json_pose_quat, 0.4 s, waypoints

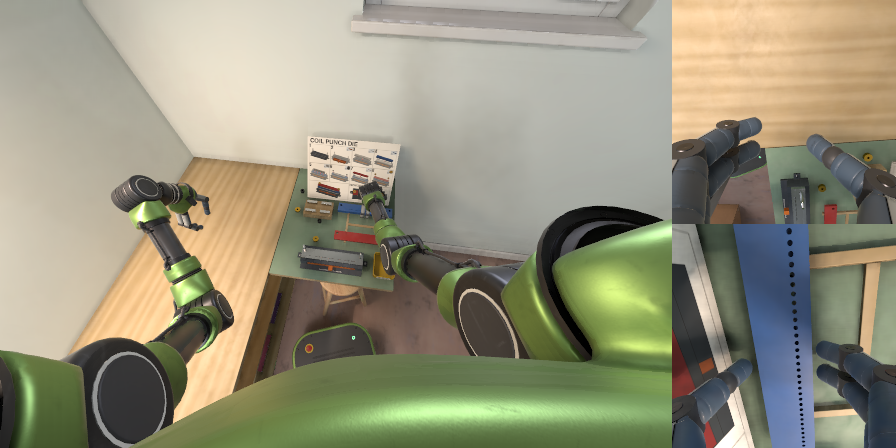R 669 -283 29, 0 0 -100, -94 35 0, 57, tips 0 -38 146, 12 37 146, -12 37 146. L 592 357 287, 0 0 -100, 87 -50 0, 40, tips 0 29 145, 12 -28 147, -12 -29 146. Base. Head -12 60. Camera 101 -13 951, 49 -10 -87, -21 -98 0
{"right": {"position": [0.669, -0.283, 0.029], "rotation": [0.000, -0.570, 0.822, 0.001], "gripper": 0.057, "thumb": [0.000, -0.038, 0.146], "index": [0.012, 0.037, 0.146], "middle": [-0.012, 0.037, 0.146]}, "left": {"position": [0.592, 0.357, 0.287], "rotation": [0.001, -0.866, -0.500, 0.000], "gripper": 0.040, "thumb": [0.000, 0.029, 0.145], "index": [0.012, -0.028, 0.147], "middle": [-0.012, -0.029, 0.146]}, "base": [0.000, 0.000, 0.000], "head": [-0.211, 1.048]}

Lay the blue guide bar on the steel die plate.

{"right": {"position": [0.669, -0.282, 0.026], "rotation": [0.001, -0.570, 0.822, 0.000], "gripper": 0.055, "thumb": [0.000, -0.033, 0.146], "index": [0.012, 0.033, 0.146], "middle": [-0.012, 0.033, 0.146]}, "left": {"position": [0.591, 0.357, 0.287], "middle": [-0.012, -0.028, 0.146]}}
